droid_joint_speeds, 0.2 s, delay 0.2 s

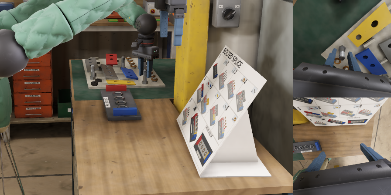R joints 162 73 -134 87 -74 116 -170, 604 -712 332, 0 0 -100, 0 -100 0, 110. L joints 119 19 -113 100 -65 73 -78, 723 -72 52, 1 0 -100, -50 87 0, 36. Torso joints 478. Camera 164 -1978 581, 27 91 -30, 96 -28 3

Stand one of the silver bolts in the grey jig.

[0.00, 0.00, 0.00, 0.00, 0.00, 0.00, 0.00, 0.00, 0.01, 0.00, -0.01, 0.01, -0.01, 0.00, 0.01, 1.00, 0.000]
